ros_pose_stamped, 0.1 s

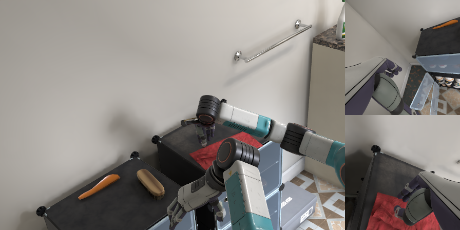R 520 -610 52, -2 7 -100, 21 -98 -7, 17, tips 15 30 121, 21 61 122, 4 63 123, -13 63 120, -28 64 108. L 520 -33 248, 0 0 -100, -100 0 0, 93, tips 15 10 122, 21 -103 119, 4 -105 123, -13 -106 119, -28 -102 98. Camera 446 761 1057, 11 -84 -54, -99 -6 -10
right_pose: {position: {x: 0.5202, y: -0.6096, z: 0.0521}, orientation: {x: -0.994, y: -0.105, z: 0.006, w: 0.035}}
right_gripper: {position: 0.0168}
right_thumb: {thumb_x: 0.0151, thumb_y: 0.0303, thumb_z: 0.1214}
right_index: {index_x: 0.0209, index_y: 0.0613, index_z: 0.1225}
right_middle: {middle_x: 0.0040, middle_y: 0.0631, middle_z: 0.1225}
right_ring: {ring_x: -0.0127, ring_y: 0.0625, ring_z: 0.1196}
right_little: {little_x: -0.0278, little_y: 0.0644, little_z: 0.1076}
left_pose: {position: {x: 0.5196, y: -0.0329, z: 0.2481}, orientation: {x: 0.707, y: -0.707, z: 0.000, w: 0.000}}
left_gripper: {position: 0.0931}
left_thumb: {thumb_x: 0.0150, thumb_y: 0.0097, thumb_z: 0.1220}
left_index: {index_x: 0.0212, index_y: -0.1034, index_z: 0.1190}
left_middle: {middle_x: 0.0040, middle_y: -0.1050, middle_z: 0.1229}
left_ring: {ring_x: -0.0125, ring_y: -0.1056, ring_z: 0.1194}
left_little: {little_x: -0.0284, little_y: -0.1015, little_z: 0.0984}

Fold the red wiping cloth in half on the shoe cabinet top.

right_pose: {position: {x: 0.5304, y: -0.6119, z: 0.0514}, orientation: {x: -0.994, y: -0.105, z: 0.001, w: 0.030}}
right_gripper: {position: 0.0074}
right_thumb: {thumb_x: 0.0156, thumb_y: 0.0405, thumb_z: 0.1184}
right_index: {index_x: 0.0209, index_y: 0.0567, index_z: 0.1215}
right_middle: {middle_x: 0.0040, middle_y: 0.0605, middle_z: 0.1220}
right_ring: {ring_x: -0.0127, ring_y: 0.0627, ring_z: 0.1196}
right_little: {little_x: -0.0283, little_y: 0.0647, little_z: 0.1076}
left_pose: {position: {x: 0.5195, y: -0.0329, z: 0.2483}, orientation: {x: 0.707, y: -0.707, z: 0.000, w: 0.000}}
